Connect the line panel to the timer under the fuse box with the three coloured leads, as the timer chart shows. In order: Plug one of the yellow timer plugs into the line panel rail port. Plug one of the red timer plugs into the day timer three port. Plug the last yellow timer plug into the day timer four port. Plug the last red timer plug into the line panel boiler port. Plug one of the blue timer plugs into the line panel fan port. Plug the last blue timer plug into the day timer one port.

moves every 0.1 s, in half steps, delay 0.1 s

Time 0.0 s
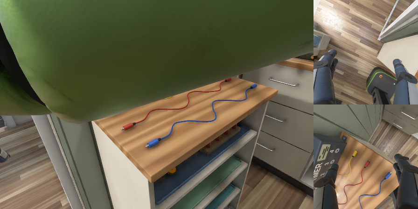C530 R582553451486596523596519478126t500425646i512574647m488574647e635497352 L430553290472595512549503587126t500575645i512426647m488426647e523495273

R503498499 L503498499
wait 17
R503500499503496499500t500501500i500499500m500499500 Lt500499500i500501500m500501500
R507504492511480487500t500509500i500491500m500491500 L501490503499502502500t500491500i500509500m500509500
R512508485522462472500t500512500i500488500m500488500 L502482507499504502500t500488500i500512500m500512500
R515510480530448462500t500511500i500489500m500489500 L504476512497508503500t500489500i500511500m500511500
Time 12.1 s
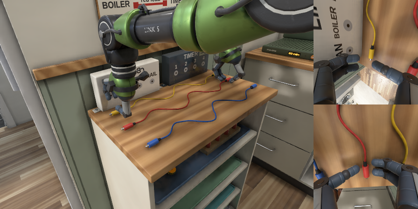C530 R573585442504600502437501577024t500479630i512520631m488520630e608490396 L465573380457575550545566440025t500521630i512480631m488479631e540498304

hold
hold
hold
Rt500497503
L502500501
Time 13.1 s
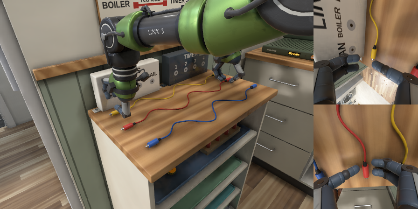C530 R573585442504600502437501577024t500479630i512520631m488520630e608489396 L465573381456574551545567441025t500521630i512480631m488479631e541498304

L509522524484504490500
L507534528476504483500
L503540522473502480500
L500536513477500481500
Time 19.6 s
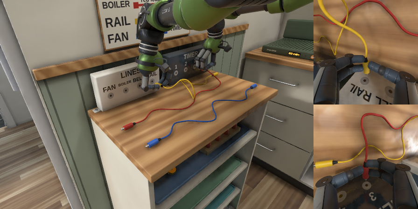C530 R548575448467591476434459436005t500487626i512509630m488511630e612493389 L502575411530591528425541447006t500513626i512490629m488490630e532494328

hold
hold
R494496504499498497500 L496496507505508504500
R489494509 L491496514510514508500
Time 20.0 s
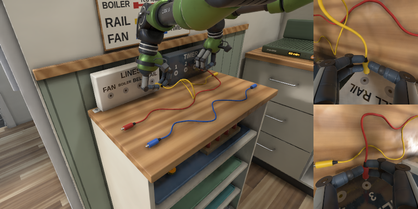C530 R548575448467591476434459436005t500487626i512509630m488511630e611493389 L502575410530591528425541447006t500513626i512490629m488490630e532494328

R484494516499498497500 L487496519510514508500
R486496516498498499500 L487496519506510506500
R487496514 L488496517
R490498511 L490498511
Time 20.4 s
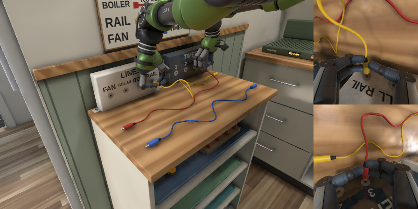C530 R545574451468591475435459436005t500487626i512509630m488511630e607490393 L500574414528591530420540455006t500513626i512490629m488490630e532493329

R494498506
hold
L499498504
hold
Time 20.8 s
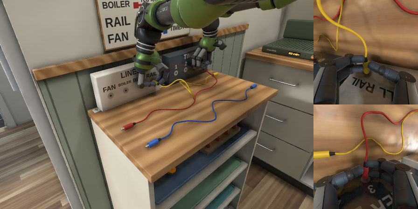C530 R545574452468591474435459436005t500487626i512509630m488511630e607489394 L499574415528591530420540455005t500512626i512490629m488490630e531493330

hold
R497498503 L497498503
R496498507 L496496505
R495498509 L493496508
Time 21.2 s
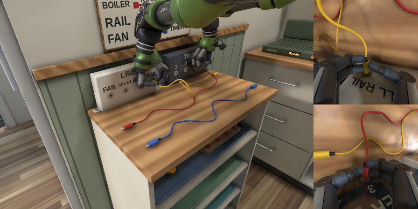C530 R545574452468591474435459436005t500487626i512509630m488511630e606489395 L499575415528591530420540455006t500512626i512489629m488490630e531493330

R492498510 L492496510
R489496513 L489496513
R488496515 L488496515
R488496517 L488496517
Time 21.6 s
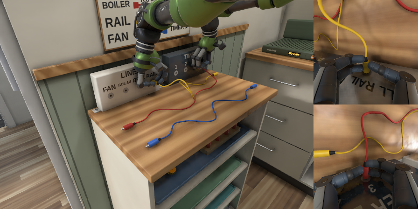C530 R544574453468591474435459436005t500488626i512509630m488511630e605488396 L498574415528591530420540455005t500512626i512489629m488490631e530492332

R488496517 L488496517
R490496511 L491494514
R490492509 L492492510
R494494506 L496492507
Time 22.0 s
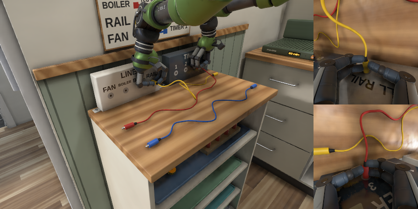C530 R544574454468591474435459436005t500488626i512509630m488511631e604488397 L498574416528591530420539455005t500512626i512489629m488490631e530492333

R499496502 L499494502
R503496499 L503496499
R503498497 L503496497
R503498497 L503496497
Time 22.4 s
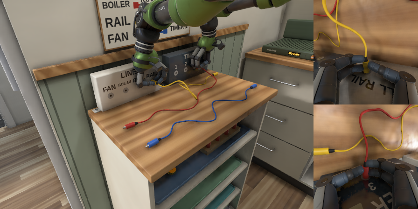C530 R544574453468591474435459436005t500488626i512509630m488511631e605488396 L498574416528591530420540455005t500512626i512489629m488490631e530492332

hold
hold
Lt500487492i500511494
R503494499500502500500t500508496i500494496m500492495 L501494498500498500500t500492496i500506497m500507495
R513474498501508503500t500499501i500503499m500502498 L500476487503490499500t500501500i500498499m500498498
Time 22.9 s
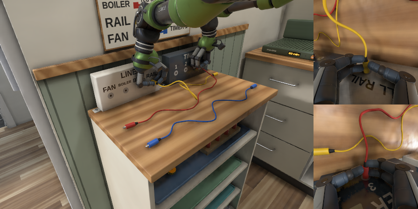C530 R544574453468591474435459436005t500488626i512509630m488511631e606489395 L498574416528591530420540455005t500512626i512489629m488490631e531493331

R525454496502518507500t500492503i500510501m500508500 L500454475505480498500t500508503i500491501m500491500
R534446486502532511500t500491503i500511501m500509500 L507446462508464494500t500509503i500490501m500489500
R537452479503544516500i500508501 L514452458511450493500i500492502m500491501
R537466479503552516500t500497501 L513466456511442491500
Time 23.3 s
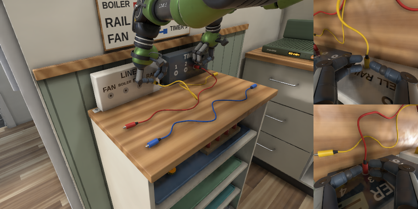C530 R546569453463590479431458442017t500482629i512516630m488516630e611492391 L498568413526590535426542448017t500518629i512483630m488484630e533495325

R537478483501558515500m500501500 L507478454511440491500t500501500m500499500
R539490492499562515500 L497490448509442492500
R540496499500562513500 L490498444508444494500
R541500503501562511500 L483502439506446494500
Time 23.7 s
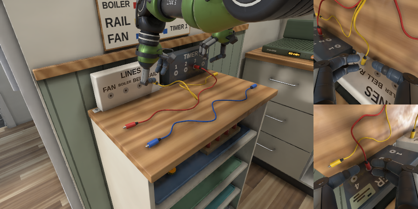C530 R554564451449586497418450471024t500479630i512520630m488520631e622497379 L499564404513586550453550427024t500521629i512480631m488480630e539498311

R542502506499562508500 L482504437506448494500
R545506509497564508500 L478506433506448496500
R545508509498564506500 L477508433506450496500
R544510513498564506500 L475512432503450497500
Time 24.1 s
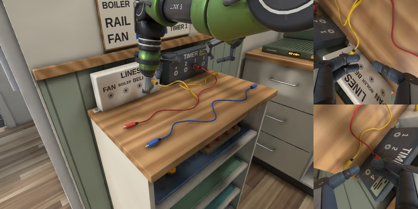C530 R560564452447583514416446499024t500479630i512520630m488520631e626498375 L496564395501584555477554419024t500521629i512480631m488480630e542498304

R544514513496564505500 L472514433501450496500
R544516515496564505500 L472518433498450495500
R542520514494564504500 L473518436496450492500
R542522514493562502500 L473522436492452491500
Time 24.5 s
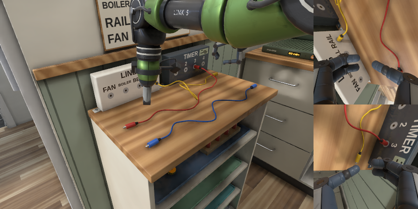C530 R569567456455582535426444536024t500479630i512520630m488520631e629498372 L490567382485583553507555416024t500521629i512480631m488480630e547498297

R542524514493562502500 L473524438489452490500
R540526514493558502500 L476528441487454489500
R534526512491554501500 L478526448485458488500
R525520508494536500500 L485520463488472492500
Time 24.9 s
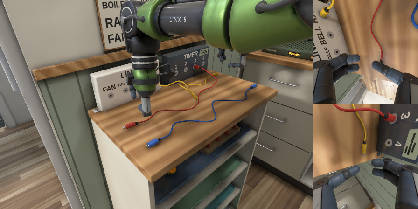C530 R575571458466583544442445560024t500479630i512520630m488520631e629498372 L485571373477587544531549419024t500521629i512480631m488480630e547498297

hold
hold
hold
hold
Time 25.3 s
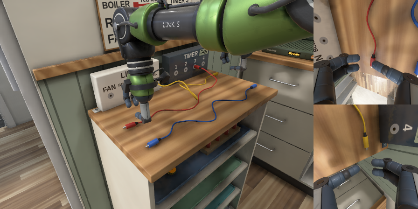C530 R578574460474584547453447570024t500479630i512520630m488520631e628498374 L483574368475590536543544421024t500521629i512480631m488480630e546498298

hold
R501498498
R501496496 L503498499
hold
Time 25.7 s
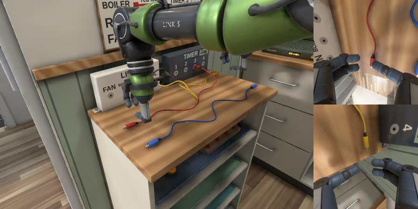C530 R578573460474584547452447570024t500479630i512520630m488520631e628498374 L483574368475590536542544421024t500521629i512480631m488480630e546498299

hold
hold
B500500501
B501500510
B503500523
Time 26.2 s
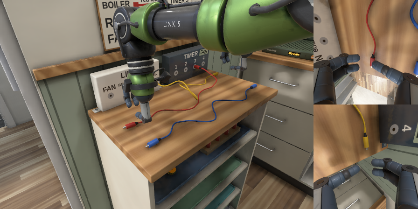C530 R578573459474584547452447570024t500479630i512520630m488520631e629498373 L483574368475590536543544421024t500521629i512480631m488480630e546498298

B504500529
B503500522
hold
hold
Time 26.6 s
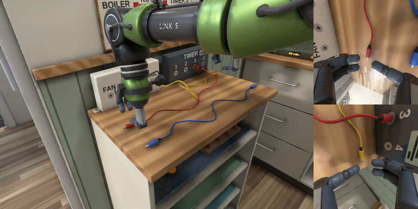C530 R567573459471584545447447566024t500479630i512520630m488520631e624498376 L479574361473590534548544424024t500521629i512480631m488480630e547498296

hold
hold
hold
hold
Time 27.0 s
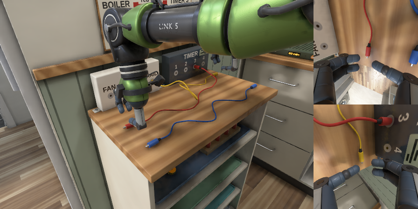C530 R568573458471584545448446566024t500479630i512520630m488520631e624498376 L480573361473590535548544424024t500521629i512480631m488480630e547498296

hold
hold
hold
hold
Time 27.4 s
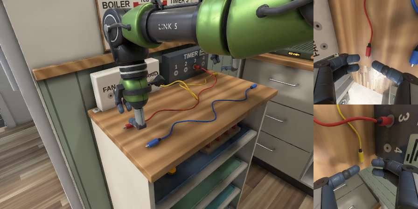C530 R568573458471584545448447566024t500479630i512520630m488520631e624498376 L479574361473590534548544424024t500521629i512480631m488480630e547498296

hold
hold
R494508500492502493500 L504510508488502492500
R485518499482504485500 L507520517475506485500
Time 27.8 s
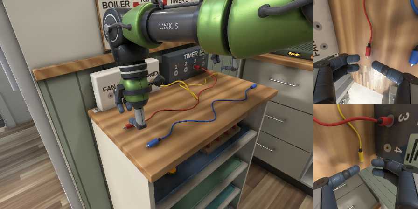C530 R568573458471585545448447566024t500479630i512520630m488520631e623498377 L480574361473590534548543424024t500521629i512480631m488480630e546499296

R478526501475504481500 L509528524465508479500
R476532502471504480500 L507532523461506478500
R482534504469504479500 L506534521462504476500
R487534502469504479500 L504536514465502479500
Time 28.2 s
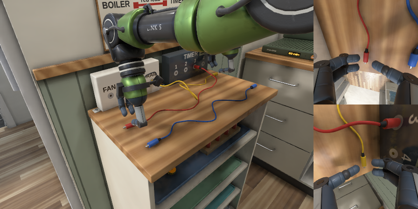C530 R564579458482593532444463574024t500479630i512520630m488520631e613495389 L481579364485598516549521415024t500521629i512480631m488480630e534497310

R494532500473502480500 L504532508470502481500
R499526497478500484500 L504526501477500486500
R504516493483500488500 L503516499
R508508490485500488500
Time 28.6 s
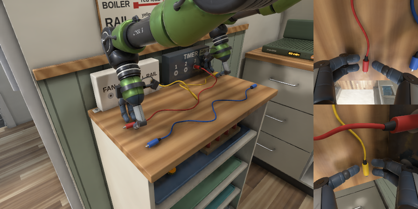C530 R563584458492598519442480579023t500479629i512519630m488520631e606490399 L481585366495600500549503413024t500521629i512480631m488480630e527494319

R510506489485500488500
R511506487483500488500t500497501
R511506487483500488500t500496502
R512506485485500488500 Lt500501501
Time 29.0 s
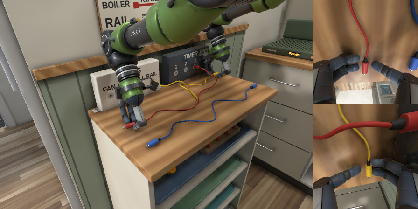C530 R564585457498599510441491580021t500482628i512520630m488520631e601486405 L482585365497600498549500413024t500521629i512480631m488480630e525493321

R509506486490500492500t500495503 L501504498
R508508490t500494503 L501506498
Rt500494504 Lt500501502
hold
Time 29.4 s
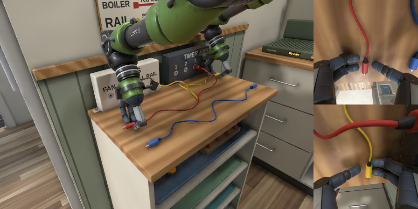C530 R565585456503600503441500581021t500481628i512520630m488520631e597481411 L482585365497600498549500413024t500521629i512480631m488480630e525493321

Rt500493504i500500501
Rt500492504
Rt500492505
Rt500499504i500497501m500496500 Lt500497502i500504500m500504500
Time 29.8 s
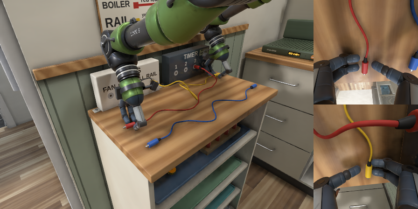C530 R565585455503600503441500581021t500481628i512520630m488520631e596481411 L482585365497600498549500413024t500520629i512480631m488480630e525493322

Rt500502502i500496501m500495500 Lt500496501i500505500m500505500
Rt500503501i500495500m500495500 L500508500i500505500
R503510497t500504501i500495500m500495500 Lt500496500i500505500m500505500
Ri500495500m500495500 Lt500496501i500505500m500505500
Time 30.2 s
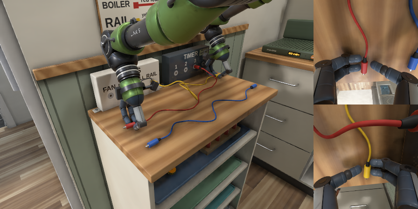C530 R566585455504600502441500581015t500484628i512516630m488516631e597481411 L482585365497600497549499413017t500518629i512484631m488484630e525493322

Rt500503502i500496501m500495500 Li500505500m500505500
Rt500498502i500499501m500499500 Lt500497501i500505500m500505500
Rt500505498i500496498m500495497 Lt500502501i500505500m500499500
Rt500511493i500491495m500490494 Lt500495498i500503498m500504498
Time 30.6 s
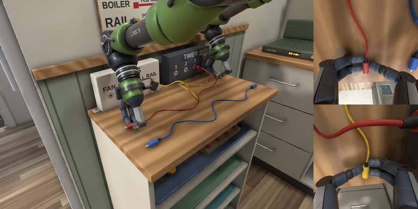C530 R566585455504600502441500581009t500486628i512512630m488512631e596481412 L482585365497600498549500413009t500514628i512489631m488488631e524493322

Rt500516490i500488493m500487492 Lt500489493i500507495m500509494
Lt500484489i500510493m500513492
Ri500489495m500488494 Lt500485491i500511494
Lt500486492
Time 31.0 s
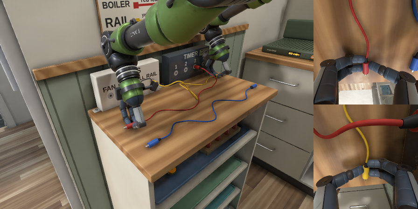C530 R566586455504600502441500581006t500488626i512511628m488511629e597481411 L482586366497600498549500413006t500513626i512491629m488489630e525493322

Lm500512494
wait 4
L501502498
R503498499505500504500 L501494498505500504500
R503486499510498508500 L501484498511502506500
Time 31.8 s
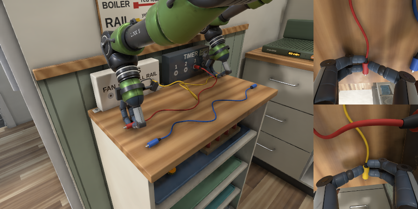C530 R566586455503600503441500581006t500488626i512511628m488511629e597482410 L482586365496600498549500413005t500512626i512490629m488488630e525494321

R504474495519488517500 L503470499523512512500
R507462492528474524500 L506458496533522515500
R508458488533464528500 L508452496538530517500
R508456490534456531500 L506446500540536518500
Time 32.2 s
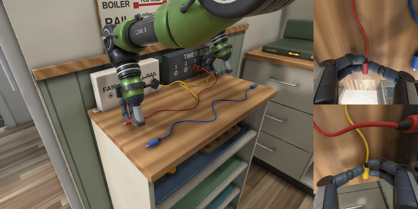C530 R565583455495599511437488577005t500489626i512511629m488512630e606490399 L481582366491599510544513411005t500511626i512490630m488488630e532497313

R502462494530450529500 L505446510538542517500
R501468498526446528500 L502448518535544514500
R497474501522444522500 L502456526530548512500
R497480501519442519500 L501464528524550510500
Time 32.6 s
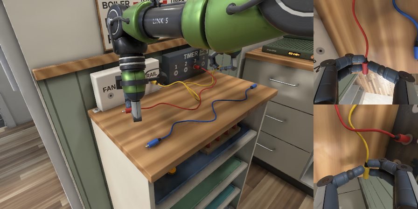C530 R566575454469592525421461548005t500489626i512511630m488512631e620497381 L482571368488592537517539410005t500511626i512490630m488488631e543499299

R496484501514438513500 L502474530516552508500
R498490499509436510500 L505480529511554504500
R496492501505436504500 L504486531507554504500
R496496501504436501500 L504492533503556503500
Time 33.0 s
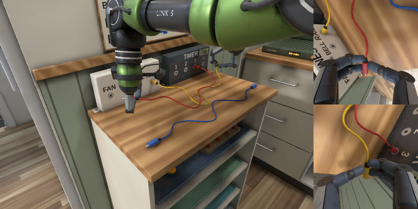C530 R564572455454587517413452513005t500489626i512511630m488512631e623498378 L483567374498587549486548413005t500511626i512490630m488488631e543499299

R493498502503436499500 L503498535499556502500
R494500500501434496500 L502502537497556501500
R493502502502434494500 L500508536497556503500
R492502504502436494500 L500512538495556502500
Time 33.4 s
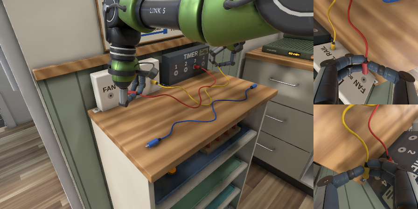C530 R563572455451587501414452482005t500489626i512511630m488512631e622497380 L483566380512587547461548421005t500511626i512490630m488488631e540498302

R492504506501436492500 L496518537492556504500
R489506509499438489500 L493526540489554502500
R486508510500446487500 L486532540489546502500
R485508514499458489500 L480532540490536503500
